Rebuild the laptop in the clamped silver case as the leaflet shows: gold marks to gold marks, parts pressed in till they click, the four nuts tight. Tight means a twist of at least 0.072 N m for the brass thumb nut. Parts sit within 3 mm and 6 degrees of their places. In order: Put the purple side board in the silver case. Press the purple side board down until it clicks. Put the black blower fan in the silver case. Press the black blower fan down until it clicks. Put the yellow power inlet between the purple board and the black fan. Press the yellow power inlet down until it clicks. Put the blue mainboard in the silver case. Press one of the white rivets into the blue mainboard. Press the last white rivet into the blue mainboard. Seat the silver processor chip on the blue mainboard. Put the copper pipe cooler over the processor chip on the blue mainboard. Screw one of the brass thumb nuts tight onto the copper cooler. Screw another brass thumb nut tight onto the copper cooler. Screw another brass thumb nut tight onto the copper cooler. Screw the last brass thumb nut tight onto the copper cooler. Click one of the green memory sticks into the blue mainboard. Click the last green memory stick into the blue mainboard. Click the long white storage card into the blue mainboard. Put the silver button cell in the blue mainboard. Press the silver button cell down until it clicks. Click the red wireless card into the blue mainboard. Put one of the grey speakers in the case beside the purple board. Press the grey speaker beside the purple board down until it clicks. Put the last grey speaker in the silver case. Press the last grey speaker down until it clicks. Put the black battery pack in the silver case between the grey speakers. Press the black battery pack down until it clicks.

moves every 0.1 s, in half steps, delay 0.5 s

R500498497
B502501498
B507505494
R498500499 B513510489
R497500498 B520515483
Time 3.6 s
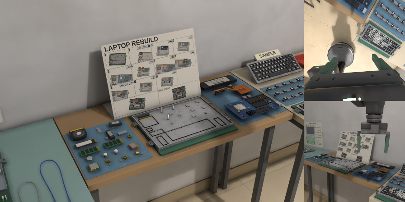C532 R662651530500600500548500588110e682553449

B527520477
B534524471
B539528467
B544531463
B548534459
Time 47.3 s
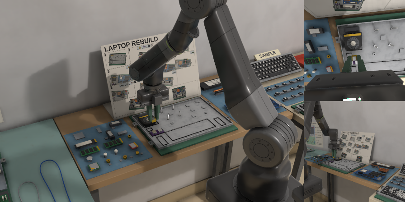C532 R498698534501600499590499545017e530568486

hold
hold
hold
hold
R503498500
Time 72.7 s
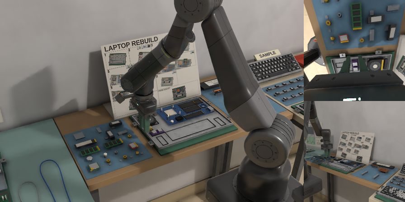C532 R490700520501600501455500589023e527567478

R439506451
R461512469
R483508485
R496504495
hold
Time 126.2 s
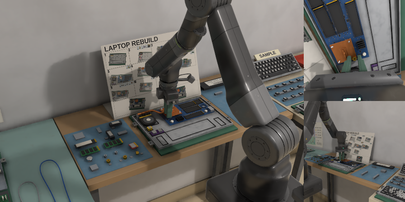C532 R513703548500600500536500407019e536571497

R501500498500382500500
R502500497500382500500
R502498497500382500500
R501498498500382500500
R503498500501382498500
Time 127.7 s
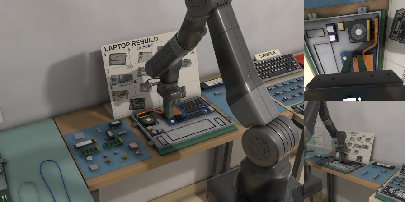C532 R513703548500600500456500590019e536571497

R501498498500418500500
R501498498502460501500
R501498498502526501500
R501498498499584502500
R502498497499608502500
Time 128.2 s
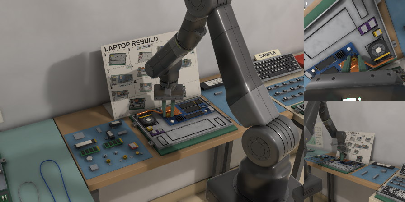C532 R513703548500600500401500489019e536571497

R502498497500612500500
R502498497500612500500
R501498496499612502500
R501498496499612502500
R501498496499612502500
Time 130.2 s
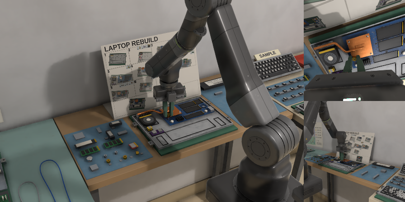C532 R513703548500600500599500516012e536571497

R498498499500612500500
R498498499500612503500
R500498500500612503500
R500498500500612500500
R500498500500604500500
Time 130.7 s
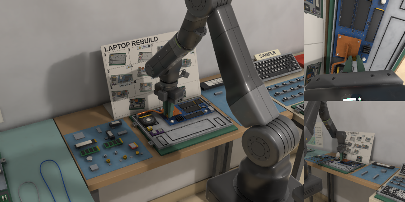C532 R513703548500600500563500422012e536571497

R500498500502566501500
hold
hold
hold
R500498500500500500510
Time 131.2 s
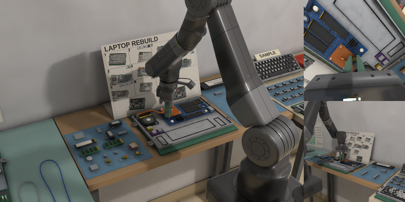C532 R513703548500600500463500407012e536571497

R500498500500500500507
hold
hold
hold
hold
R502500497500472500500
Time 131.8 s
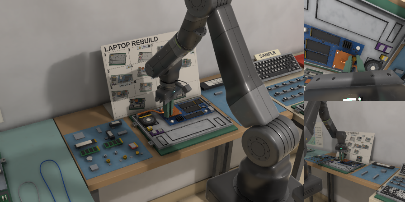C532 R513703548500600500438500422012e536571497

R501500498500426500500
R500498500502394501500
R500498500502382501500
R501498498500382500500
R500500497500382500500
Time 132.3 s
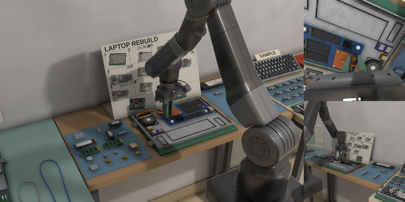C532 R513703548500600500438500422019e536571497

R500500497500382500500
R501498498501382498500
R501498498501382498500
R501498496500382500500
R502498497500382500500
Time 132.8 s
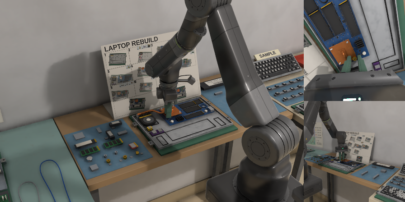C532 R512703548499600501514501401019e536571497

R501498498500380500500
R501500498500380500500
R501500498500382500500
R504498498501382498500
R504498498503382500500
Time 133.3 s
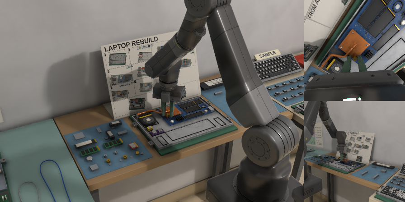C532 R512703548500600500595500469019e536571497

R501498498500382500500
R503498500500382500500
R503500500500382500500
R503498500500382500500
R503498500500382500500
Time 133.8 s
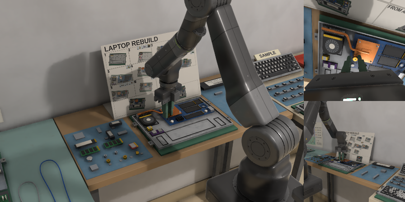C532 R512703548500600500561500579019e536571497

R503498500502382501500
R501498498502382501500
R500498500503382500500
R500500500501400498480
R503500500500436500500
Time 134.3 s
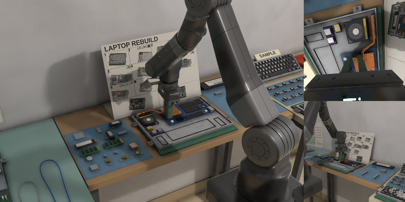C532 R513703548500600500466500594019e536571497

R503498500500492500500
R501498498500554500500
R501498498500594500500
R501498498500608500500
R502498497500608500500
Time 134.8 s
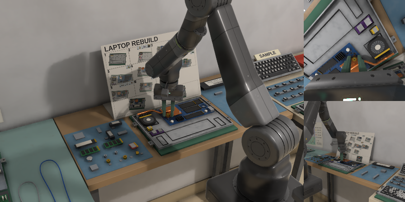C532 R513703548500600500400500505019e536571497

R502498497500608500500
R501498496499608502500
R501498496499608502500
R501498496500608500500
R501498496500606500500
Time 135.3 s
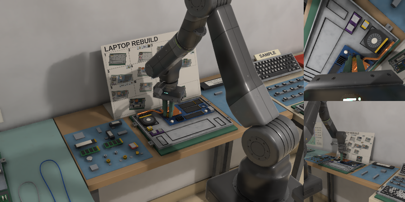C532 R513704548500600500409500542012e536571497

R501498496499606502500
R499498494499608502500
R499498494497608500500
R498498496497608500500
R498498496499608502500
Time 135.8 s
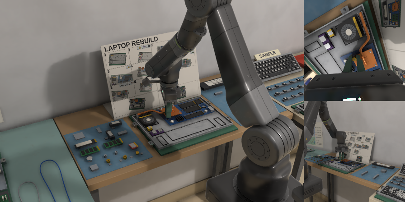C532 R513704548500600501488499599012e536571497

R498498496499608502500
R498498496499608502500
R497498498499608502500
R497498498499608502500
R497498500500608503500
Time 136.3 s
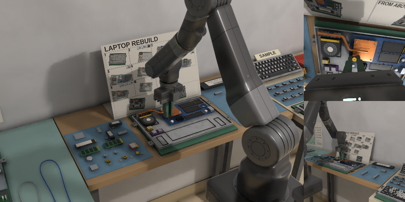C532 R513704548500600501584500554012e536571497

R497498500500608503500
R499498502502608501500
R499498502502608501500
R500498500502608501500
R500498500502584501500
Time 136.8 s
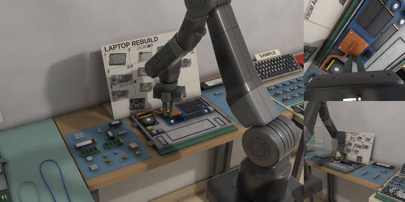C532 R513704548501600500591499458012e536571497

R500498500500542500500
hold
R503498500
hold
R503498500502522501500
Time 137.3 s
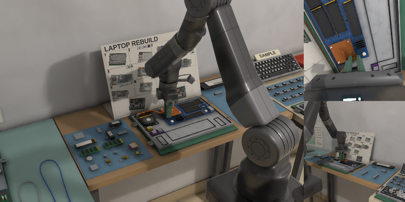C532 R512704548500600500513500401013e536571497

R503498500502564501500
R503498500500572500500
R503498500500540500500
hold
hold
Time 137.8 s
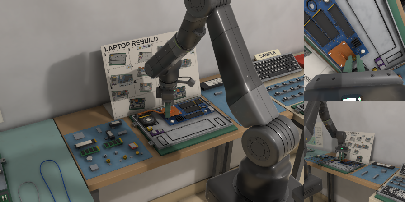C532 R512704548500600500494500400012e536571497

R501498498500500500510
R501498498500500500507
hold
hold
R501496498
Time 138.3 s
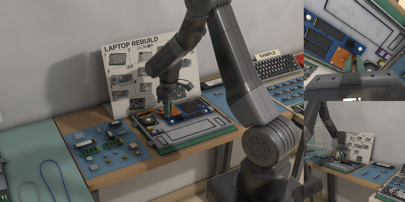C532 R513704548500600500456500410012e536571497

R501482498500498500500
R496468492500490500500
R481468469500462500500
R464476444500432500505
R450486429500414500500
R447496422500406500500
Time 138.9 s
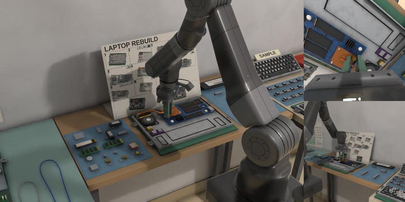C532 R513703548500600500456500410019e536571497

R447500422500404500500
R449500424500404500500
R447498422500402500500
R447498422498402499500
R447498422497404500500
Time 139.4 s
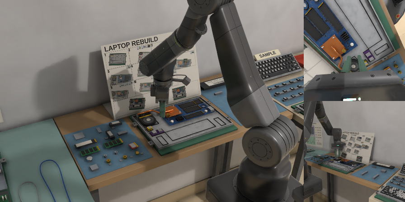C532 R505697538500600500500500400019e536566488

R449498424497404500500
R449498424499404502500
R449500424500404500500
R453508429500410500500
R459518438497422500500
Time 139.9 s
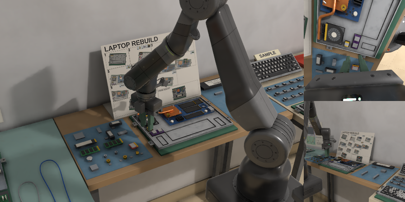C532 R490697517501600501580500440024e530565476

R475528462497452500500
R492532487500482500500
R501522498
R503508500499500502500
hold
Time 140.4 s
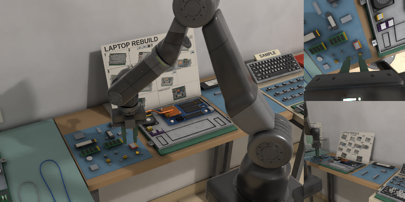C532 R476698497501600501597499525024e524566465

hold
hold
R503510500
R503520500
R503524500
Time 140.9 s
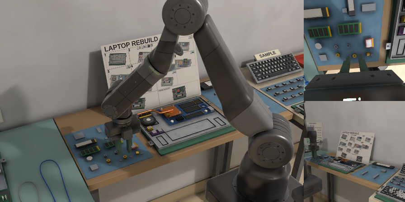C532 R473704492501600500589499545024e518569463

R501522498
R503512500
R503504500
hold
R500498500500502500475
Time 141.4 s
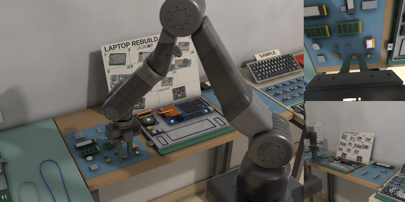C532 R473707492500600500589500545024e516571464

hold
R503498500
hold
hold
hold
hold
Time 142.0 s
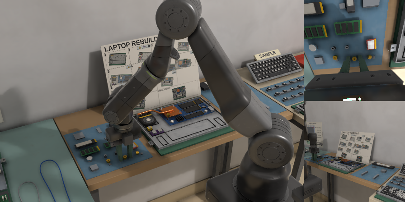C532 R473709491500600500589500545024e514572464

hold
R502482501
R503462502500496500500
R513450517500480500500
R523448536500458500500
R538466560500430500500
R550488578500408500500
